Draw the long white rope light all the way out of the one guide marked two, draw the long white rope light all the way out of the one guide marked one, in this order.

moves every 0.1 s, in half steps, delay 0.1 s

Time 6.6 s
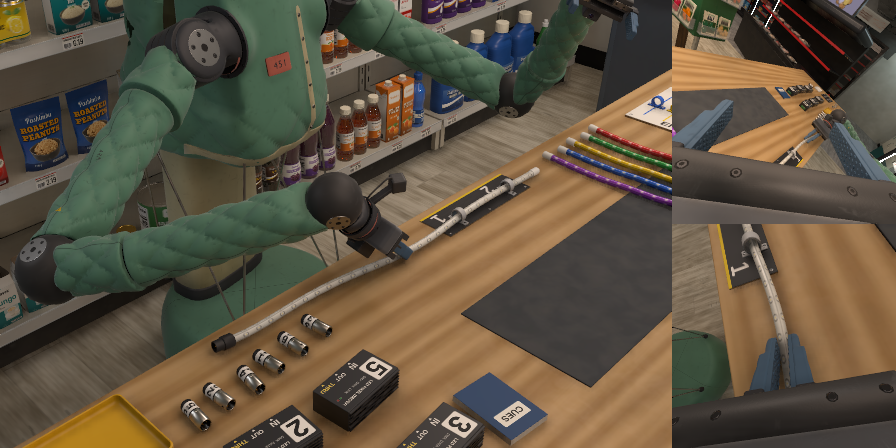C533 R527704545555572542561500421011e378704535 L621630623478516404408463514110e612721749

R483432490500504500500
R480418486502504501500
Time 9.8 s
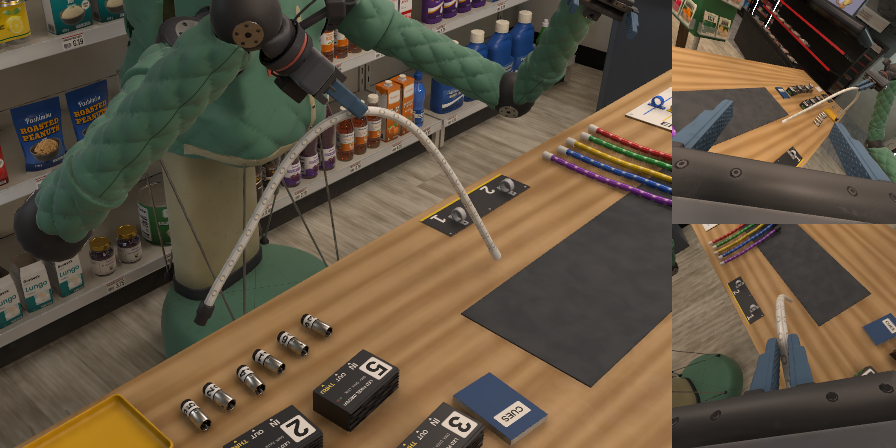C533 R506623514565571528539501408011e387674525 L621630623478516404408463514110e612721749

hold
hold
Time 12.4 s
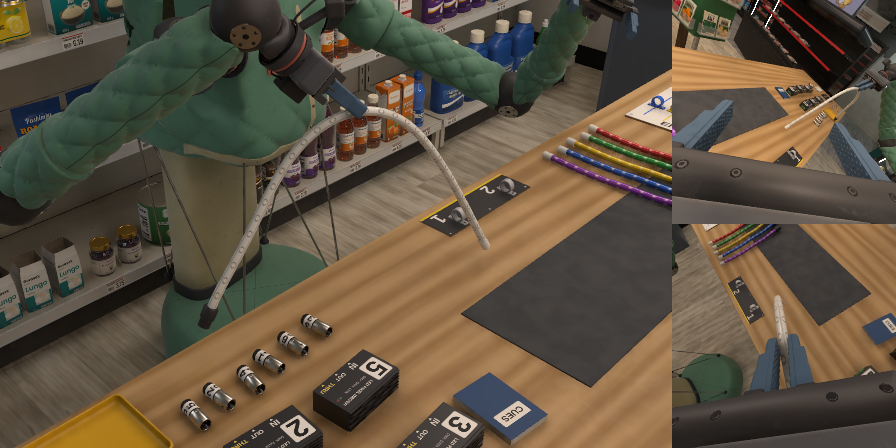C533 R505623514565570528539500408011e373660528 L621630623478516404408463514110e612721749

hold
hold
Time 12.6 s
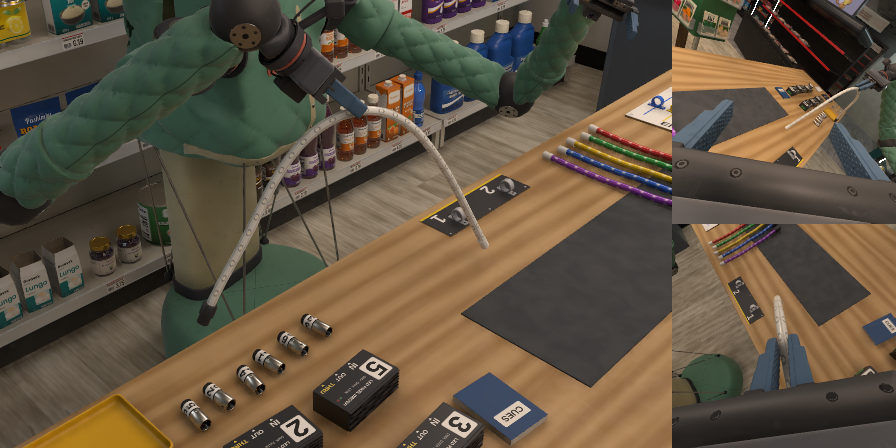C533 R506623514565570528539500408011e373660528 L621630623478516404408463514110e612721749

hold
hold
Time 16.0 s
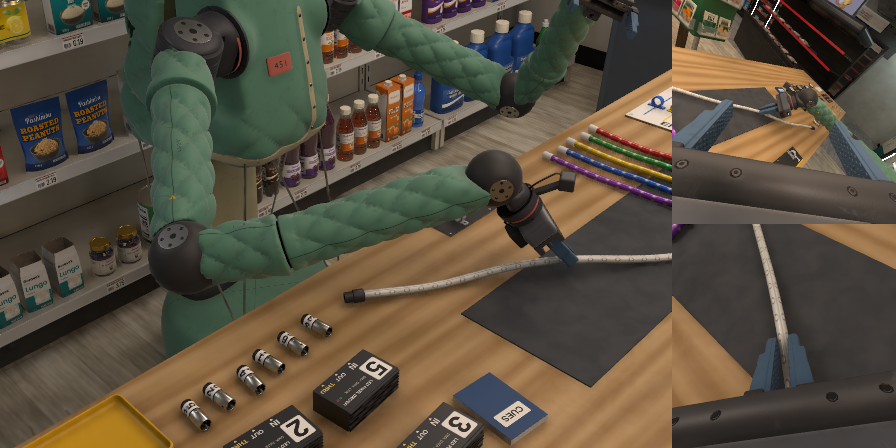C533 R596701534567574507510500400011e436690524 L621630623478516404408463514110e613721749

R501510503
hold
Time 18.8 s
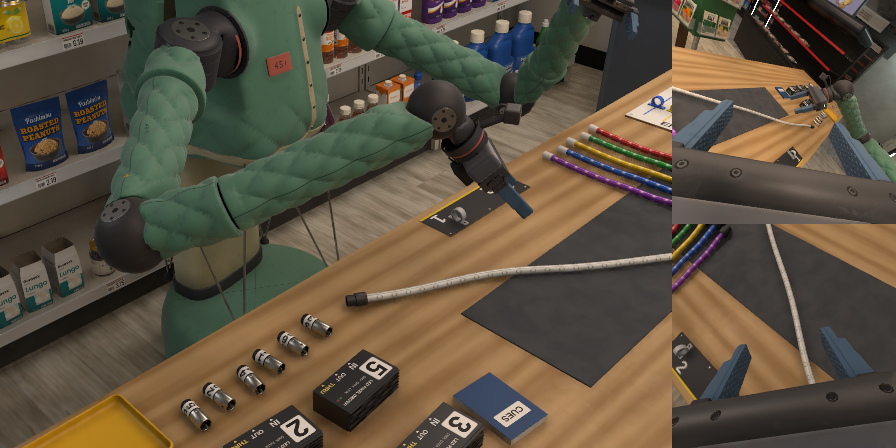C533 R571672536567574506509500400080e418677521 L621630623478516404408463515110e613721749

hold
hold
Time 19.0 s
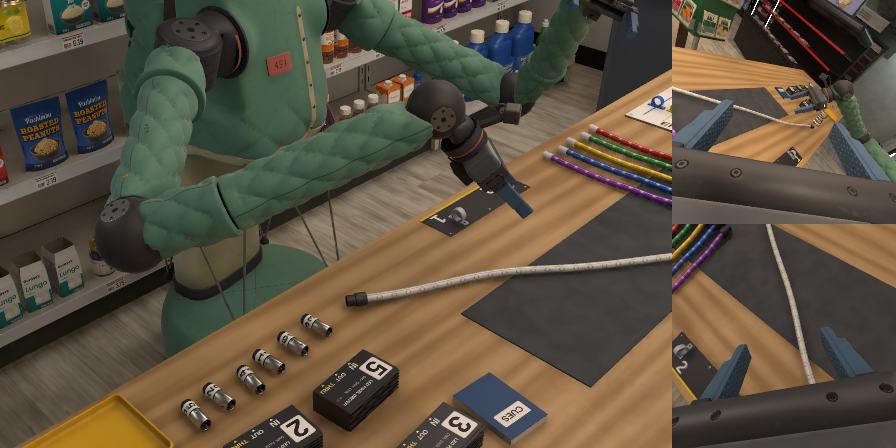C533 R571672536567574506509500400080e418677521 L621630623478516404408463515110e613721749

R499496502
hold
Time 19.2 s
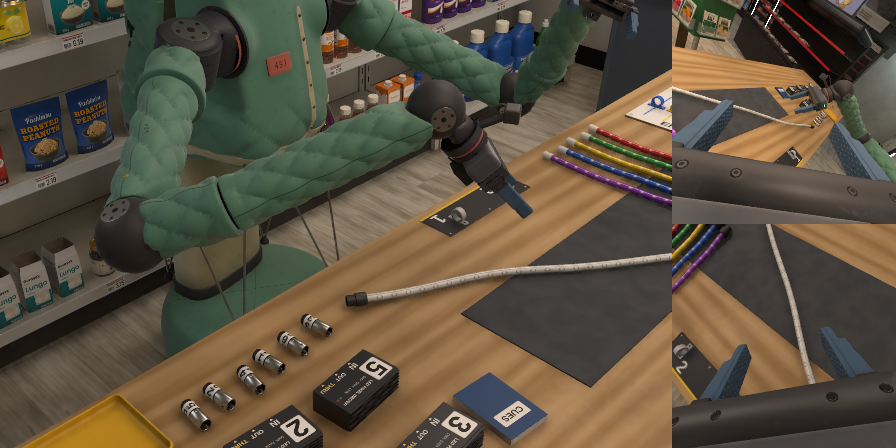C533 R571672536567574506509500400080e418677521 L621630623478516404408463514110e613721749

hold
R500496504 L499498502
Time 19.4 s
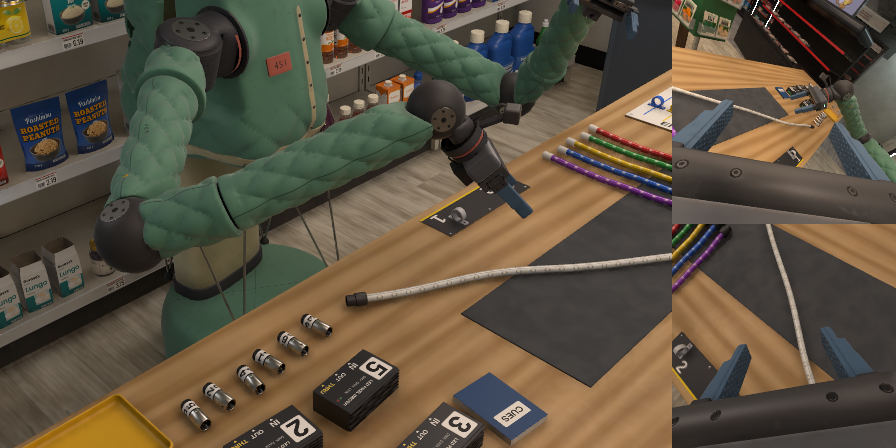C533 R571672536567574506509500400080e418677521 L621630623478516404408463514110e613721749

hold
hold
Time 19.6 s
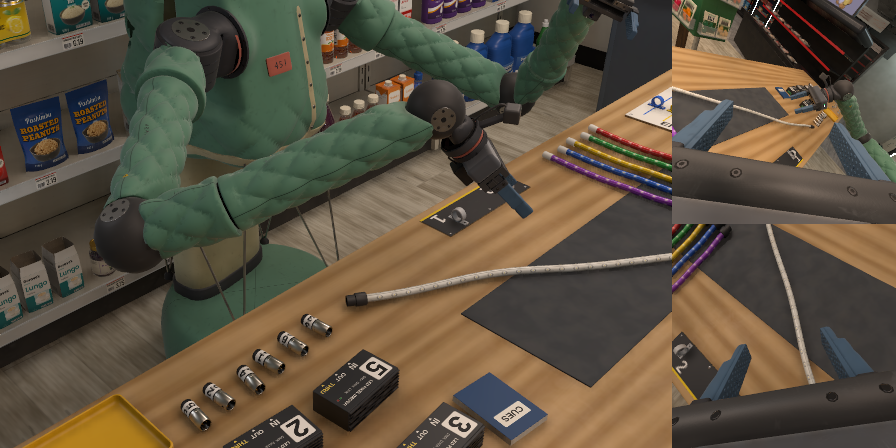C533 R571672536567574506509500400080e418677521 L621630623478516404408463514110e613721749

done
